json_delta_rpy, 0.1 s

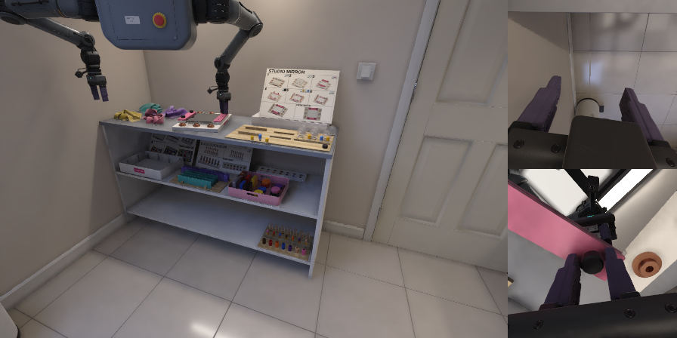R 471 -216 885, 0 0 -100, 81 58 0, 33. L 301 450 991, 0 0 -100, -53 -85 0, 76. Base. Camera -1108 -375 1239, 90 -2 -44, -2 -100 1

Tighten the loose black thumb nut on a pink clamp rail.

{"right": {"grip": 0.00}}
